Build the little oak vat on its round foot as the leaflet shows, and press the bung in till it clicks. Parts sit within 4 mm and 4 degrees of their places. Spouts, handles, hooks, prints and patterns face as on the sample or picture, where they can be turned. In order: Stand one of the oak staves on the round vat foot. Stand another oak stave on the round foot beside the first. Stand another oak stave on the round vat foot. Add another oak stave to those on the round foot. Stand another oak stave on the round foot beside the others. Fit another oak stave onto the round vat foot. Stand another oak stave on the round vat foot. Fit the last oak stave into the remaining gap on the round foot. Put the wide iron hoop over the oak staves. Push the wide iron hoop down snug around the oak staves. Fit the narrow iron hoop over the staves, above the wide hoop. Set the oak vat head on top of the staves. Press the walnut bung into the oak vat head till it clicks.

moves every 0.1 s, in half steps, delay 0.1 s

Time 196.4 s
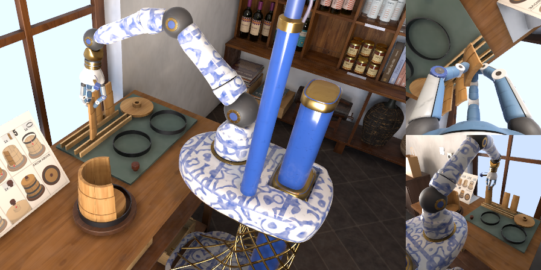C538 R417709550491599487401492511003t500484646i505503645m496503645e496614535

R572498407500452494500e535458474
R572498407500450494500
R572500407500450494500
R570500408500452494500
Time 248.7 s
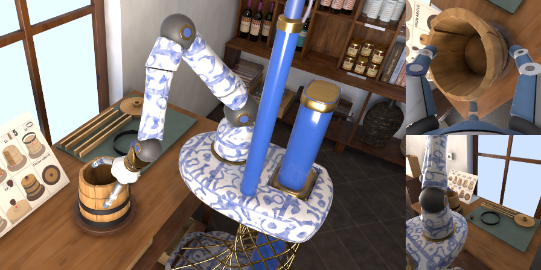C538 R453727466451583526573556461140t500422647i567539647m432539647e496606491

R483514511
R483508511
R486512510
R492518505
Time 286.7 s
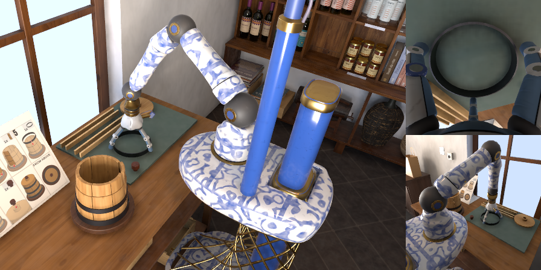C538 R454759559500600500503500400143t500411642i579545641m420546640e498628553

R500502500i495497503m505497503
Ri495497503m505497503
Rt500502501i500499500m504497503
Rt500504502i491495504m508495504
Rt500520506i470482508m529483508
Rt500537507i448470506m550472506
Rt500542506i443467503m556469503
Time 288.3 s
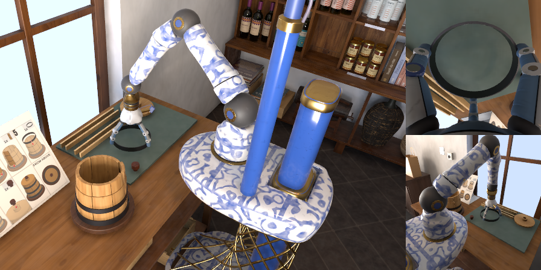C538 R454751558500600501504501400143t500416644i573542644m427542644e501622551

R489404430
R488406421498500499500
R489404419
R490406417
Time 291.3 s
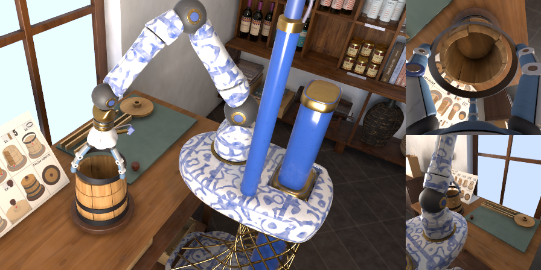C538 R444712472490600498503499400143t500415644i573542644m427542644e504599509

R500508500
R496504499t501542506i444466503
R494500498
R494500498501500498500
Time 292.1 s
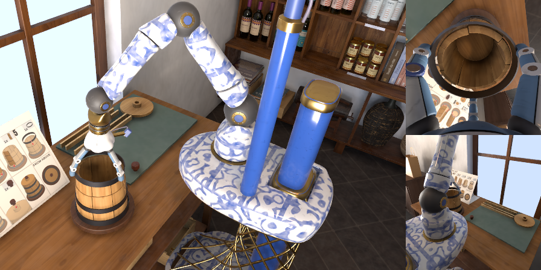C538 R443715472496600500503500400143t500415644i573542644m427542644e499602508

R500506500503500492500
R500510500
R498516499
Rt501543506i445466502m550468504
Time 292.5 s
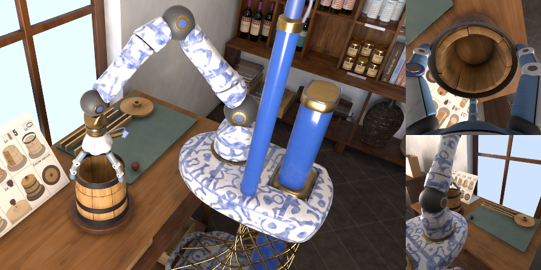C538 R443717472500600502503502400143t500415644i573542644m427542644e496605508

R500504500
hold
hold
hold
R500508500
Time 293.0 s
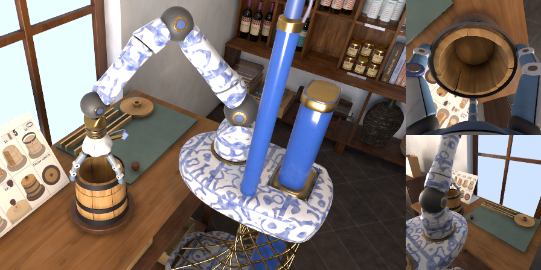C538 R443718472500600502503502400143t500415644i573542644m427541644e495606508

R500516500
R500520500
R502518501
R501518503
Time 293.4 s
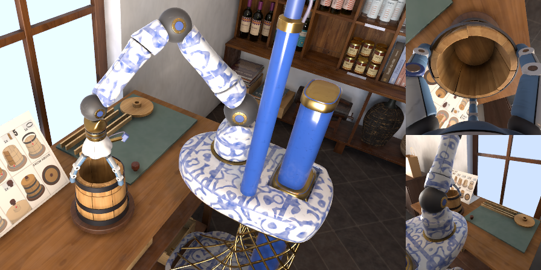C538 R442720471500600502503502400143t500415644i573542644m426541644e494607507

Rt500541506i444468502m556469503
hold
hold
R504512508502500505500
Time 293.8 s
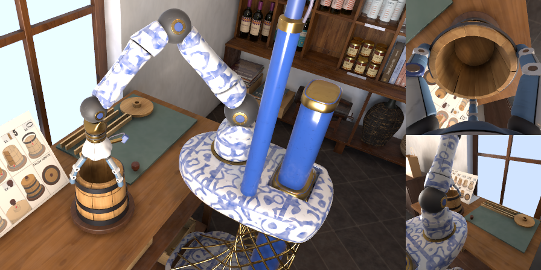C538 R443721471500600503503503400143t500415644i572542644m426542644e493607507

R505514508505500510500
R505516510496500505500
R502516511485502495500
R498518510489502483500
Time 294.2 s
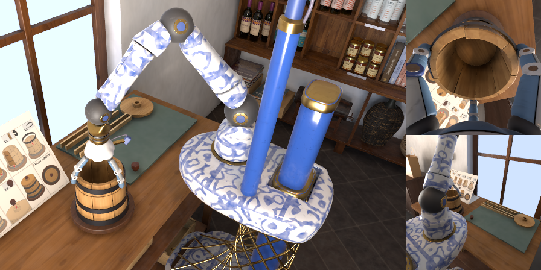C538 R443722471495600505504505400143t500415644i573542644m427542644e495606506

R500520506501502475500
R501520503512502483500
R503520503520500497500
R506518506513500511500
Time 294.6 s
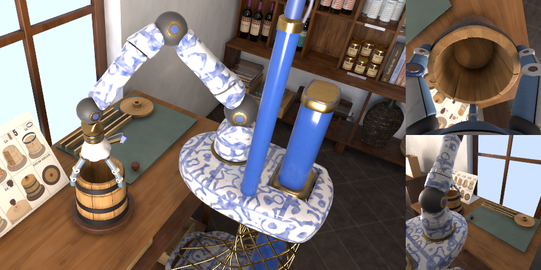C538 R443723472505600504504504400143t500417645i572544644m426543643e491610507

R505516508500500517500
R507516511486500510500
R502518511478502496500
R497518508487502484500
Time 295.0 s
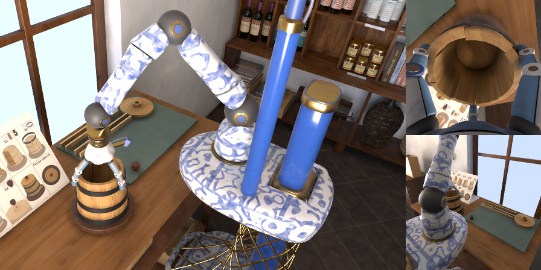C538 R443725472496600506504506400143t500416644i572543644m426543644e493607505

R498516506497502478500
R502516505500502483500
R504514508
hold
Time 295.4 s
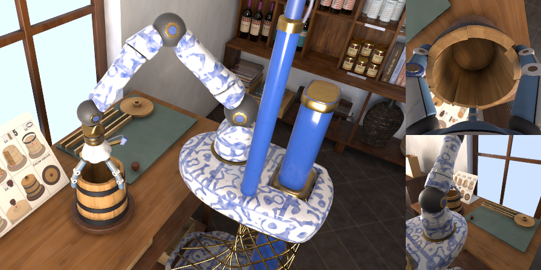C538 R443726472505600502504501400143t500416644i572543644m426543643e490611509

hold
R504516506510500495500
R505518504519500501500
R506518506512502509500
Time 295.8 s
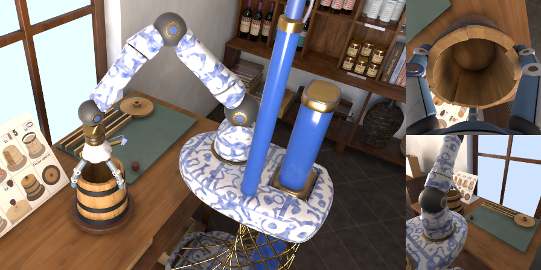C538 R443726472504600504504503400143t500417645i572544644m426543643e490610507

R505518508501500515500
R505520510491500507500
R503520510484500498500
R498520510491500488500
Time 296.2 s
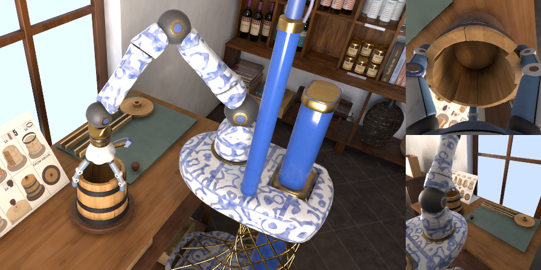C538 R444726473496600504503504400143t500417645i572544644m426543643e493608507

R500520506502500482500
R503520503510500489500
R505520504515500499500
R506520506509502505500
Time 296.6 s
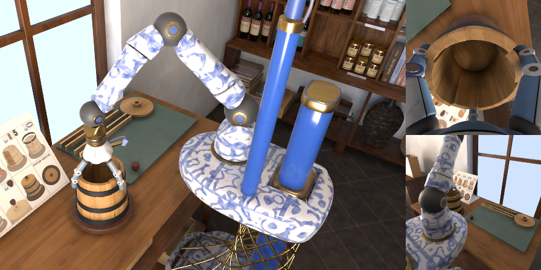C538 R443727473503600503504503400143t500417645i572544644m425543643e490610507

R507520509502500507500
R505520510499500502500
R503518510499500496500
hold
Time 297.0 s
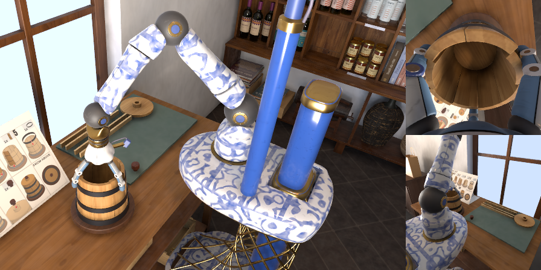C538 R443727473500600503503503400143t500418645i572544644m425544643e491609507

R504518508500500500500
hold
hold
R502514505
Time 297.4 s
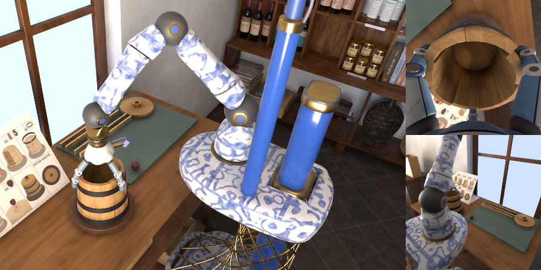C538 R443727473500600503504503400143t500418645i572544644m425544643e491609507

R500508500
R501504498
R500498500
R500498500
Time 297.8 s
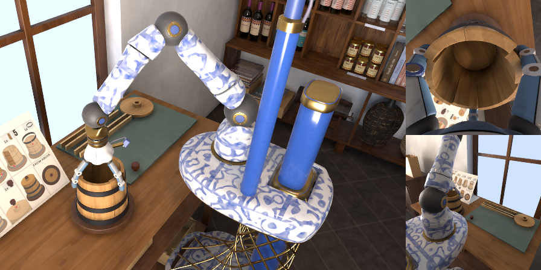C538 R443727472500600503503503400143t500417645i572544644m426543643e491609507

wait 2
Rt500529507i458475507m542476508
Rt500510503i486492505m514492505
Rt500499500i500500501m499500500
Ri501501500m499501499
Rt500499500i501501500m499501499
Rt500499501i500500501m499501499
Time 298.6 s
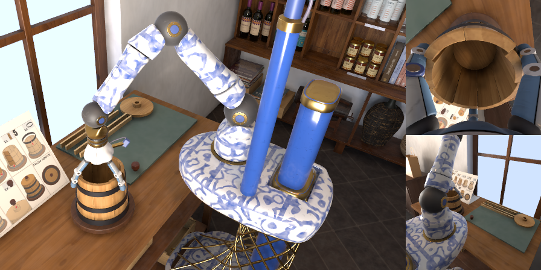C538 R443727472501600503504503400143t500414644i575545643m423544642e491609507

Rt500495498i504502498m496503497
Rt500489493i509504494m488507491
Rt500485489i512505490m484509488
Rt500491493i508503493m489506492
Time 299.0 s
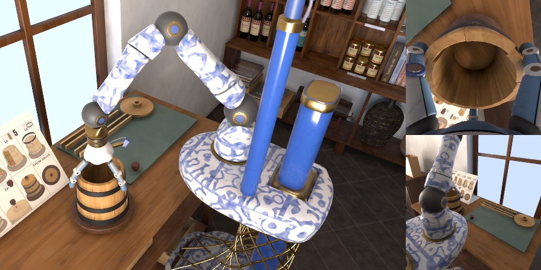C538 R443726472501600503504503400143t500409642i578547642m419547639e491609507

Rt500498498i503501497m496502497
Rm501499500
Rm503499502
Rm503498502
R500496500m503498502
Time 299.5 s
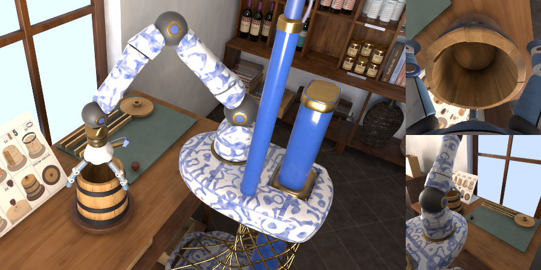C538 R443726472501600503504503400143t500402636i585549636m412551633e491609507

R500478500i499500501m503498503
R500458500
R504438501
R508428503
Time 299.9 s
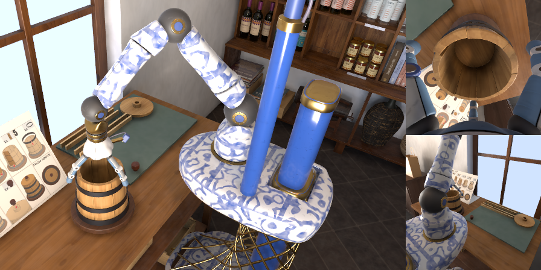C538 R443720472501600503504503400143t500402636i585549636m414549636e494607507

R518436509496500499500
R525454513496500501500
R519474513496500501500
R509488505
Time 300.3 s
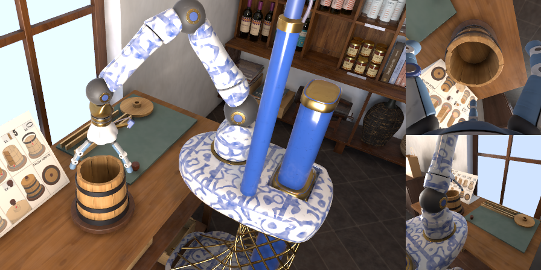C538 R447708474500600501504501400143t500402636i585549636m415549637e503600510

R502498501
hold
hold
hold
R499498519t500503502i497498502m505497503
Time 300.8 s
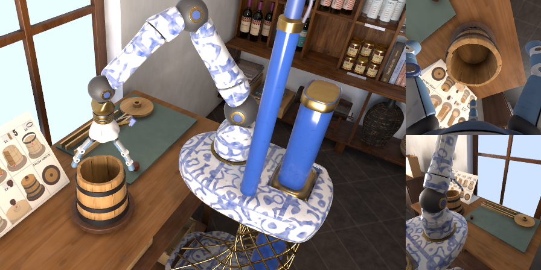C538 R448707475500600500504500400143t500402636i585549636m415549637e505599510

R498498542t500508506i492495506m510495507
R494500570t500512508i490493508m512493509
R493500589t500511507i491494507m510494507
R492500604t500511506i491495506m510494505
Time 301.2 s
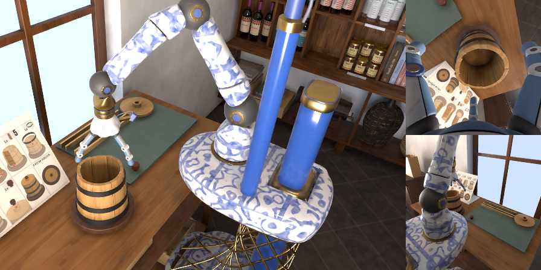C538 R447707483500600500504500400143t500409641i579546641m422545642e506598514

R493504612t500509503i490495503m511494502
R494510615502500501500t500507502i490495502m509495501
R497514614t500506500i491495501m510494500
R501520613t500504500i490494500m510494500
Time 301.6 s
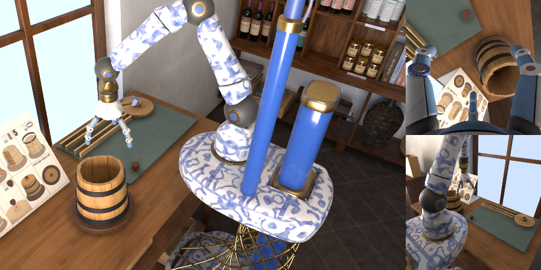C538 R445708506500600500504500400139t500421647i567539646m435538647e510598523

R504526612t500506500i490494500m510494500
R505530610t500510500i490494500m510494500
R505530610t500510500i490494500m510494500
R505532610502502501500t500509500i490494500m510494500
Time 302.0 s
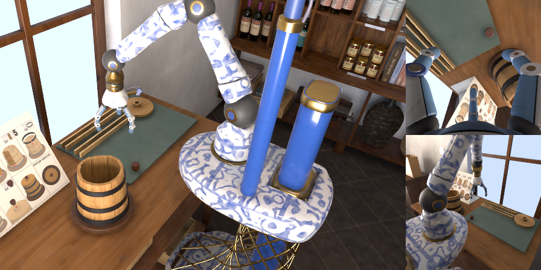C538 R445714531500600500504500400116t500429647i556532647m446531647e511602534

R505532608t500508500i490494500m511494500
R506534611502500501500t500508500i490494500m511494500
R507532609t500509500i490494500m505497500
R506532611t500509500i496497500m504498500
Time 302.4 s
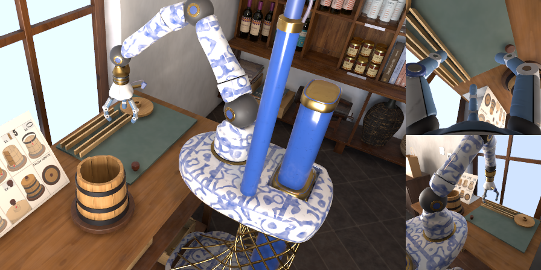C538 R446721555500600500503500400091t500440647i544526647m458524647e510608545

R505532608t500510500i496497500m503498500
R506532606t500509500i497498500
R505532608504500501500t500510500
R505532610t500508498i487493497m513493497
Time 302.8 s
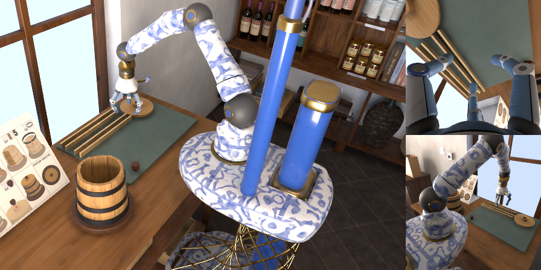C538 R447728578500600500503500400075t500451647i538522647m462522647e511619557

R505532610t500501500i499500500m501500500
R503532608t500501500
R504532606
R503532603
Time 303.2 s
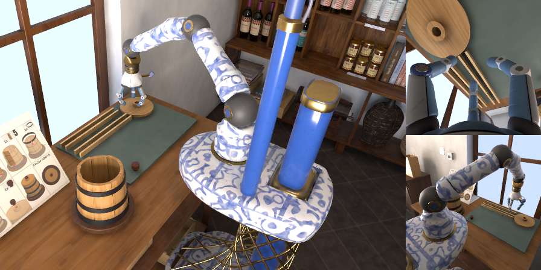C538 R448735603500600500504500400065t500457646i534519646m467519646e510633566

R501530596
R500532575m499500500
R500530551
R499520527
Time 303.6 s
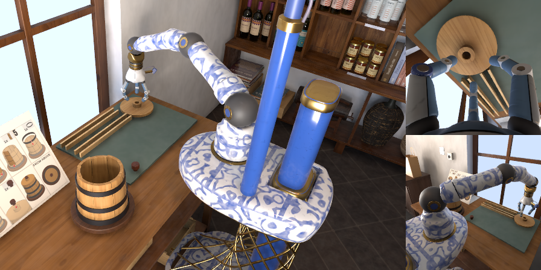C538 R449741621499600500503500400068t500458647i536521647m464521647e507652572

R497510509
hold
hold
hold
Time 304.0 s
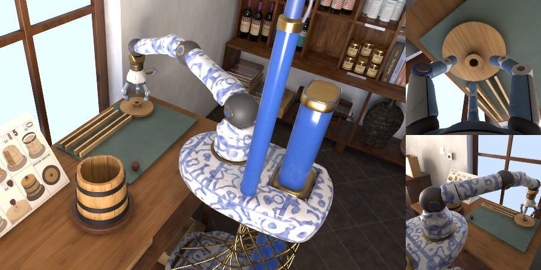C538 R449745626499600501503501400068t500458647i536521647m464521647e506658572

R500510500t500503500i498499500m502499500
R502520501t500505500i496497500m504498500
R502530501t500505500
R500534500t500505500i496497500m504498500
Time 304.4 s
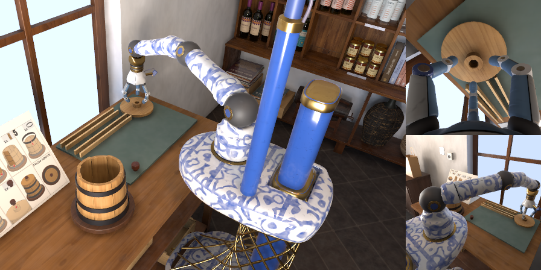C538 R449747626499600501503501400065t500460647i535520647m465520647e506659572

R500528500t500505500i495498500m504497500
R500516500t500505500i495498500m504497500
R500508500t500505500i495498500m504497500
R500504500t500505500i496497500m504498500
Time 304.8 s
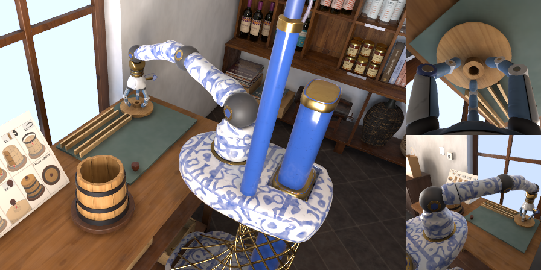C538 R449753627499600501503501400053t500466647i530517647m470517647e505663572

R500502500t500505500i496497500m505498500
Rt500505500i496497500m505498500
Rt500505500i495498500m504498500
Rt500505500i498499500m504497500
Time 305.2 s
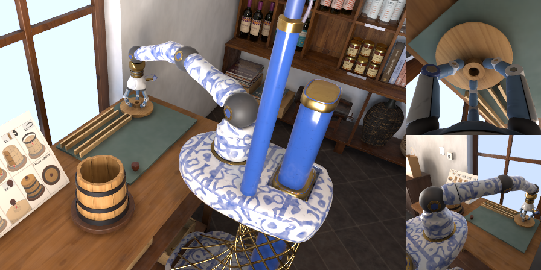C538 R449754627499600501503501400042t500472647i525514647m475515647e505664572

Rt500499500i500500499m504497500
Rt500502499i498498499m501499499
Rt500508497i489493496m508495496
R500500500t500514495i483490493m514492493
R500496500
R500480500
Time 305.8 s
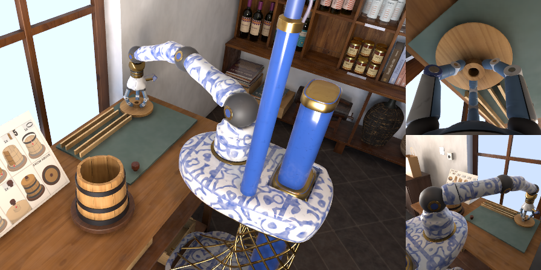C538 R449754627499600501503501400036t500475646i523513646m478513646e505664572

R501460498
R499442485t500513495i483489492m516491493
R499434468t500515494i481488491m518490492
R497438439t500516493i479487490m520489491e526408492
